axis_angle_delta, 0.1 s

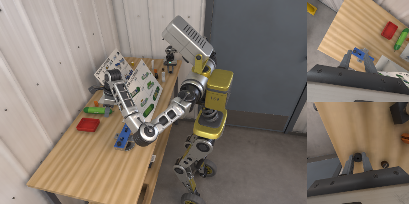R 438 -507 857, -1 -1 -100, 98 21 -1, 24. L 385 424 1182, 28 17 -95, 50 -87 -1, 37. Base. Camera -213 1019 1883, 38 -67 -63, -90 -43 -7

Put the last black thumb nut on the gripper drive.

right position: -0.1 0.1 1.3; rotation: 0.02 -0.71 0.71 0.4; gripper: 0.0
base: 0.0 0.0 0.0
